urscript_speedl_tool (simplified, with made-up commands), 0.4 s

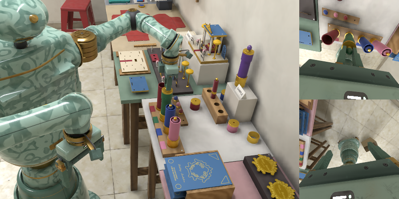R -156 657 528, 0 100 0, -62 0 -78, 110. L 103 729 1035, 0 100 1, 17 0 -98, 19. Base. Camera 941, 2 61 79, 100 -4 0

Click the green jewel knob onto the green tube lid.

right: speedl(in_tool([0.000, 0.000, 0.000, 0.00, 0.00, 0.00]), a=5)
right: rq_move(0)
left: speedl(in_tool([-0.001, 0.001, 0.030, 0.00, 0.00, 0.00]), a=5)
left: rq_move(235)
set_base([0.000, 0.000, 0.000])
